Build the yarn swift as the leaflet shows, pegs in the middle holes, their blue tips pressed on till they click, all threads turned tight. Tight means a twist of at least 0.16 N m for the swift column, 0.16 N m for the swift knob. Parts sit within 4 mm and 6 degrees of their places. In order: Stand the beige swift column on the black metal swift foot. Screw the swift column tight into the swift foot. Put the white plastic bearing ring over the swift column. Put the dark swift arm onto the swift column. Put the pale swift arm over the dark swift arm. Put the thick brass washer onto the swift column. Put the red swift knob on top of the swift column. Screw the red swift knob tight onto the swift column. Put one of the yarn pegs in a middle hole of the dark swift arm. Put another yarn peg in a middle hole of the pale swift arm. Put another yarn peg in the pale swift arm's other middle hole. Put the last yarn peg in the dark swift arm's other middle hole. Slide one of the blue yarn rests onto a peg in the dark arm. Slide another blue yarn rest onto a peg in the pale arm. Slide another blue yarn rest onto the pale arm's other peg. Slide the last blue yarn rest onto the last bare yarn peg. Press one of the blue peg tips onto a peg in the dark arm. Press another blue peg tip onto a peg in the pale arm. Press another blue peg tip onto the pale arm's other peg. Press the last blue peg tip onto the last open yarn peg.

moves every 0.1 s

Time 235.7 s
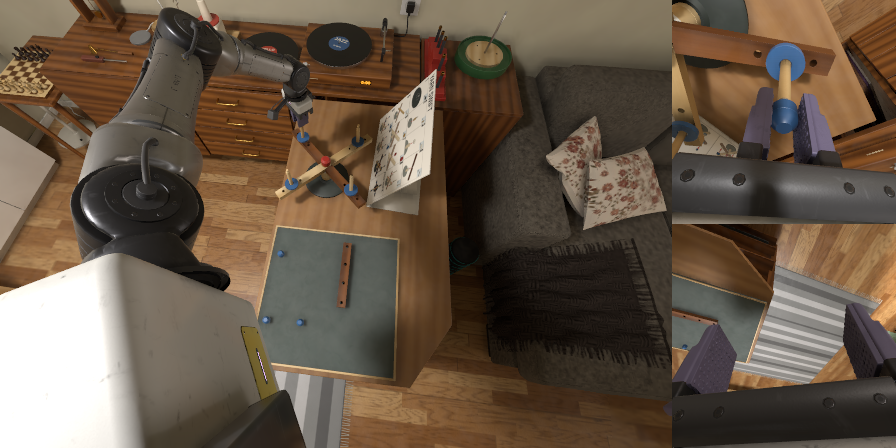C568 R615604222500600500542500409094e588569145 L469683422500600500439500579021e432586370 E566568

hold
hold
hold
hold
L500504499
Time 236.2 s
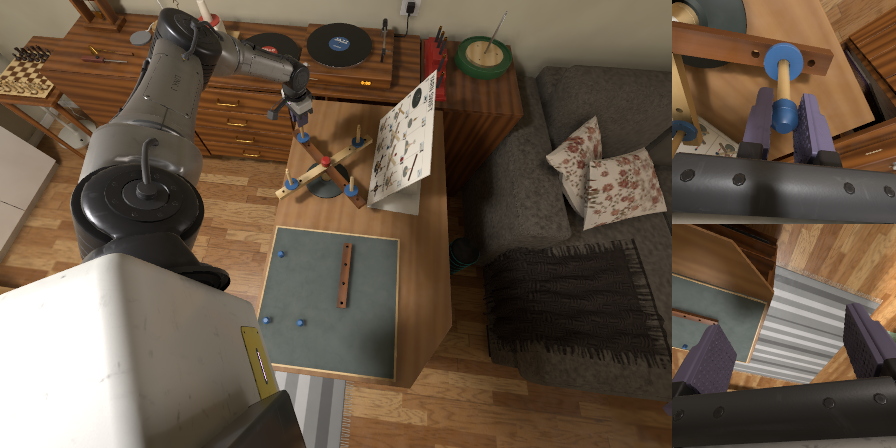C568 R615604222500600500542500409094e588569145 L469683422500600500439500579021e432586370 E566568

L500507499
L501509498
L501510497
hold
hold
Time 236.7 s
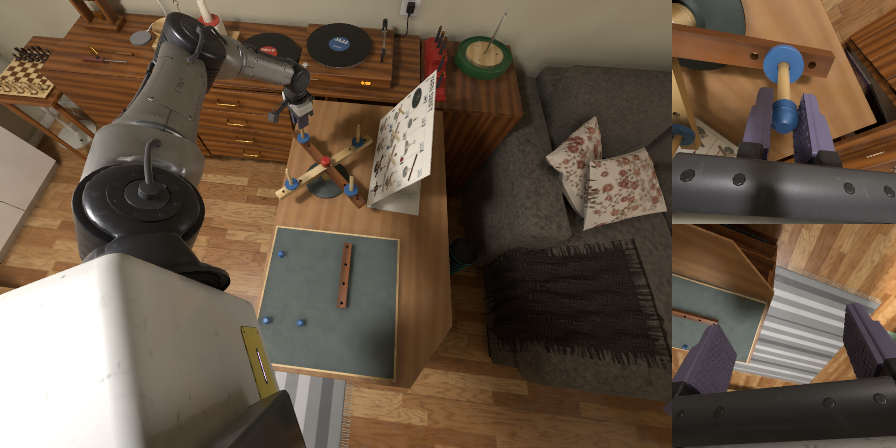C568 R615604222500600500542500409094e588569145 L469686422500600500439500579021e433587370 E566568

L500501498
L500498498
L500495499
L500494500
L500495500
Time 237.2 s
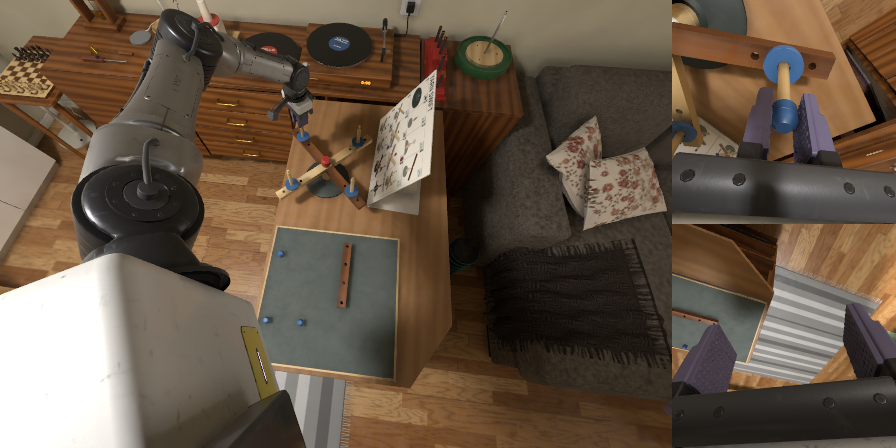C568 R615604222500600500542500409094e588569145 L469683422500600500439500579021e432586370 E566568

hold
hold
hold
L500500500500500500513
hold
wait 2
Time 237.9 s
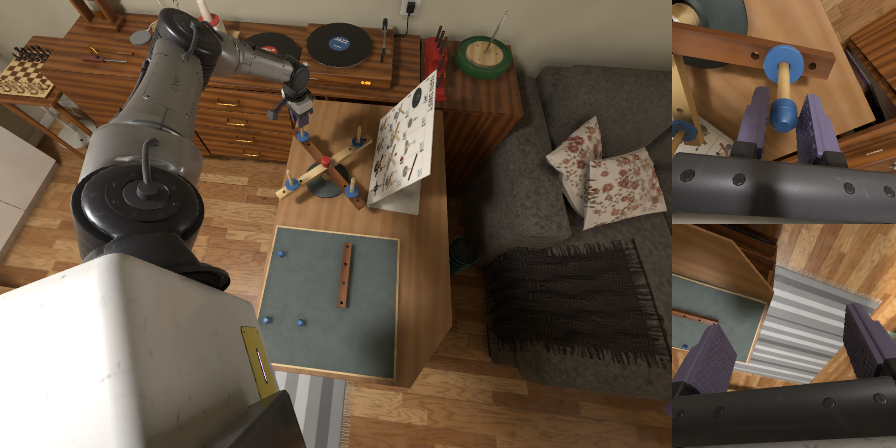C568 R615604222500600500542500409094e588569145 L469683422500600500439500579031e432586370 E566568

hold
hold
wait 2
L500495500
L500489499
L499482495500501500500
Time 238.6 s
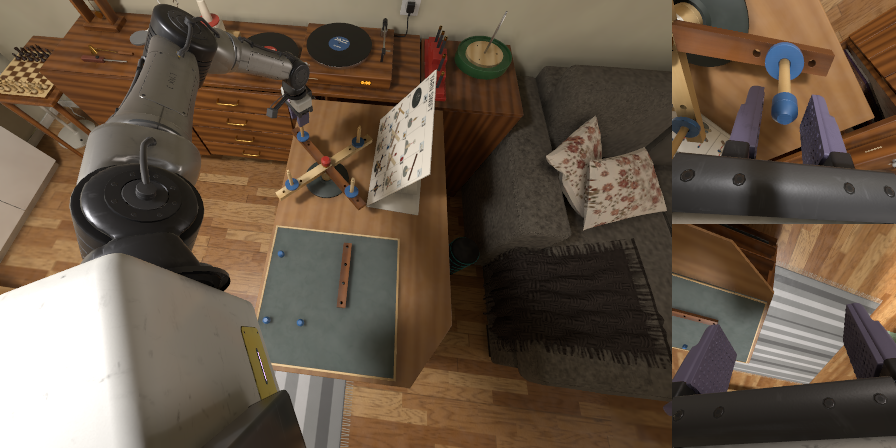C568 R615604222500600500542500409094e588569145 L469680421500600500439500579034e430584370 E566568

L498479487500503500500
L496480474500506500500
L493485460500508500503
L491492448500510500500
L491498440499512500500
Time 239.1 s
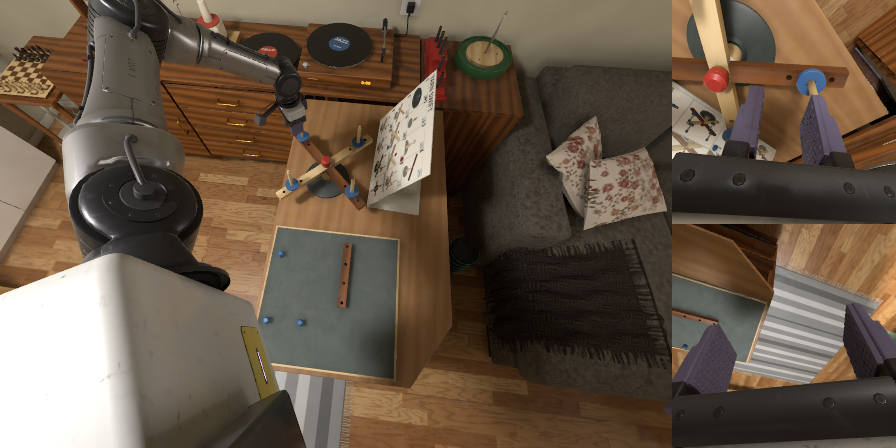C568 R615604222500600500542500409094e588569145 L466672401500600501451499587034e416574367 E566568

L491502436499514500500
L490503435500514500503
L489503435499513500500
L489504435499513500500e486494494
L490507437499513500500
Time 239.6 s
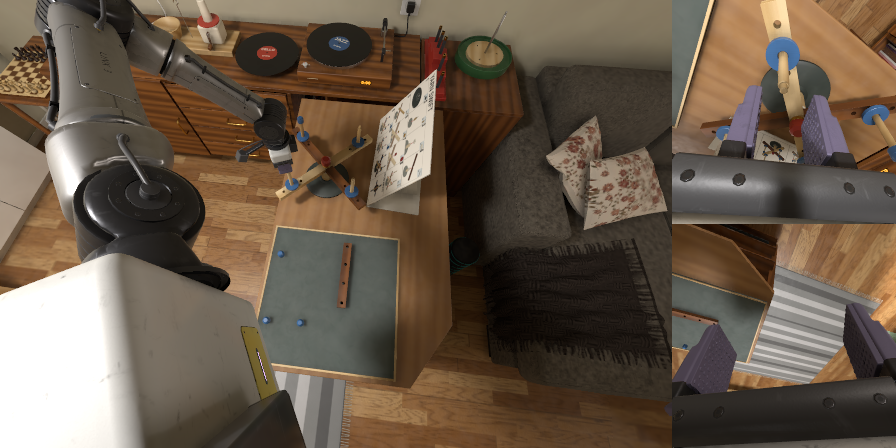C568 R615604222500600500542500409094e588569145 L461673367500600501475499597037e406567362 E566568

L491512439499513500500
L491521445499512500500
L493531450500510500500
L494540453500509500500
L494546456499509500500
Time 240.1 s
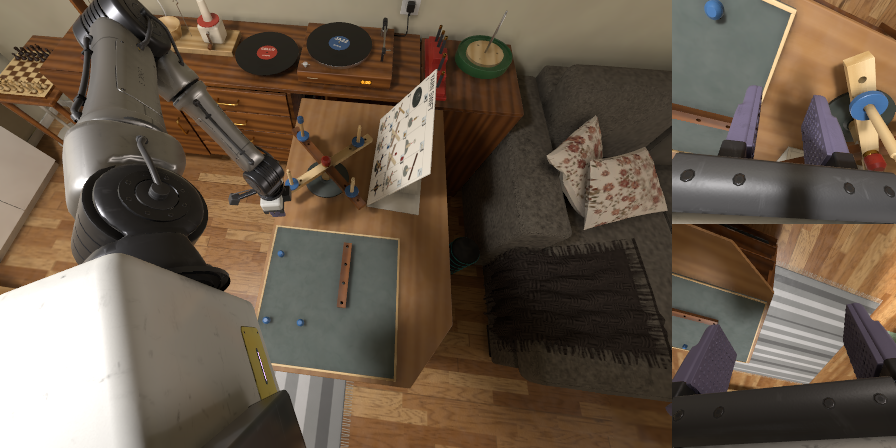C567 R612600215500600500540500408094e584565140 L456685335500600500496500600037e412572363 E566568

L493548458499509500500e538545506
L493547459500509500500
L495542463500508500500
L494536468500507501500
L496526478500505500500
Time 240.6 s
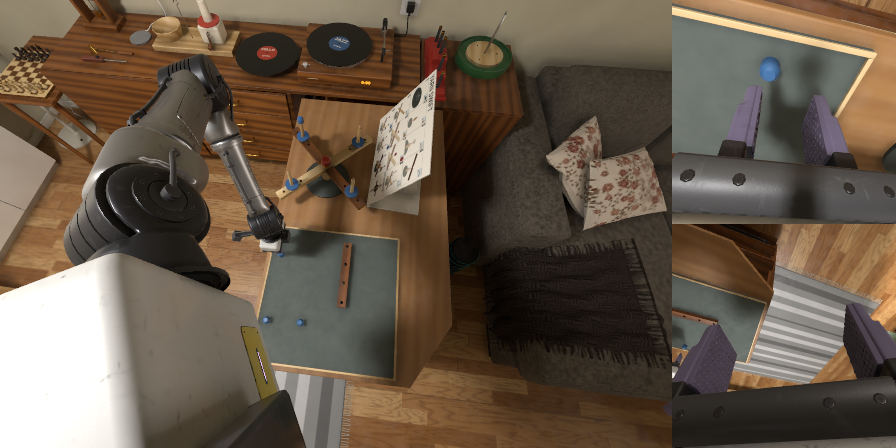C568 R615604222500600500542500409094e588569145 L454712319500600500509500600037e430601366 E566568

L498516486500503500500
L499507494
hold
hold
L499508500
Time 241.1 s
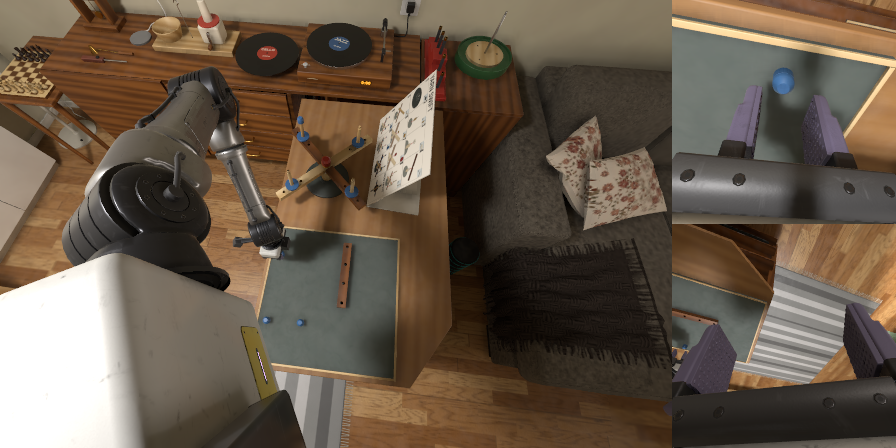C568 R615604222500600500542500409094e588569145 L454715316500600500511500599037e432606364 E566568

L499517500
L500523499
L501524500e511517493
L500520500e510513495
L500512501
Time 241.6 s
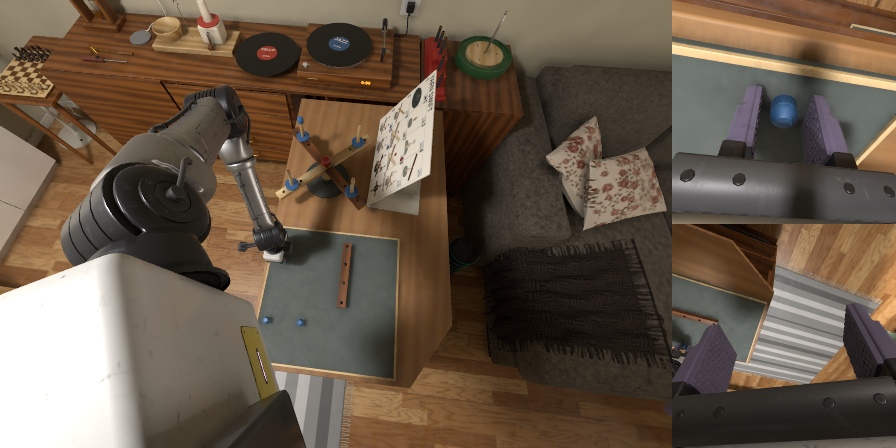C568 R615604222500600500542500409094e588569145 L454727316500600500511500599037e437613361 E566568

L499505500
L500501500
L500501500
L500501500500500500463
hold
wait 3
